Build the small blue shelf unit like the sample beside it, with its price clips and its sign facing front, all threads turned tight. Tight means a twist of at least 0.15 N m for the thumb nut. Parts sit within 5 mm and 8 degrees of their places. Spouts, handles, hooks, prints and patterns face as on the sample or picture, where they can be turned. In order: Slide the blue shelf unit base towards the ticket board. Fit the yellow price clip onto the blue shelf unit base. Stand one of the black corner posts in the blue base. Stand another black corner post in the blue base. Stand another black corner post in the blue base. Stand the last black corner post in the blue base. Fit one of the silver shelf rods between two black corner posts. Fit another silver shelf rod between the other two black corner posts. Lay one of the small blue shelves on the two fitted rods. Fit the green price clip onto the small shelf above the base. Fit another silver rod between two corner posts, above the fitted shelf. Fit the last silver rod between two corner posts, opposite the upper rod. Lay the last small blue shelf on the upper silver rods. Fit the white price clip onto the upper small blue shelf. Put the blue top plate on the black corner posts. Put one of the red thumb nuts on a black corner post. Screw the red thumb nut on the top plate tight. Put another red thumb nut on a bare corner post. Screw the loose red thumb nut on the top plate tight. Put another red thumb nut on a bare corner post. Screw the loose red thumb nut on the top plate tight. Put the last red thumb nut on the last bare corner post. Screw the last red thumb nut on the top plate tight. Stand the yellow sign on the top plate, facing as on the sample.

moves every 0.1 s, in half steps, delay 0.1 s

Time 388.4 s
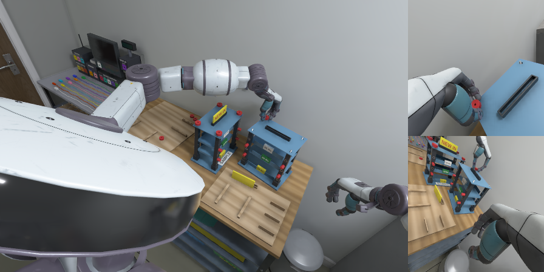C542 R635674356500600500497500600031t522532653i533584654m509583654e623595220 L589655464500600500412500452019t522464653i533425654m509424654e452604437

L500500502499570498500
L500500502496572499500
L501498502498574500500
L504498501498576500500e575542479
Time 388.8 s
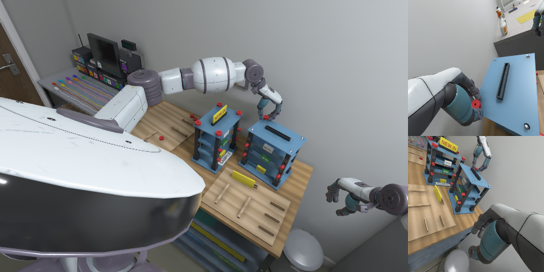C542 R635674356500600500497500600031t522532653i533584654m509583654e623595220 L588655464501600500400501503019t522464653i533425654m509424654e455609436

L502498499498558500500
L501500496498528501500
L499498498500508502500
hold
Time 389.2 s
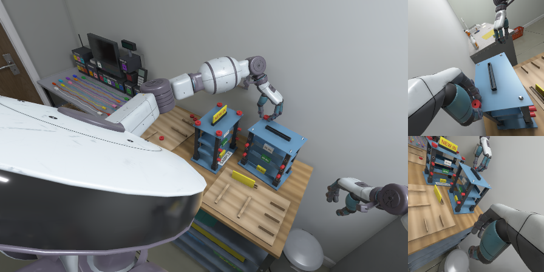C542 R635674356500600500497500600031t522532653i533584654m509583654e623595220 L589655465501600500409501542019t522464653i533425654m509424654e466615433

hold
Lt499488497i499505499
L502498500t500494499i500502500m500503499
L502496500t501500500i500500499m500500501
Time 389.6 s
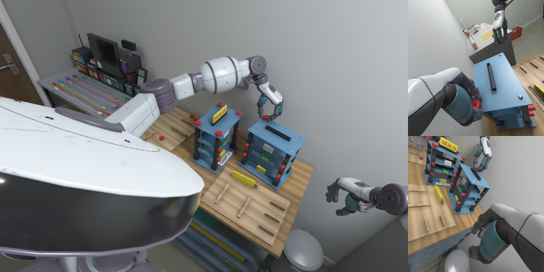C542 R635674356500600500497500600031t522532653i533584654m509583654e623595220 L589655464501600500409501542020t521464653i533425654m509424654e466615433

L500494500t500501500i500499500m500499500
hold
L500496500t499500500i500499500m500499499
L500496500500496500500t500501500i500499500m500498500
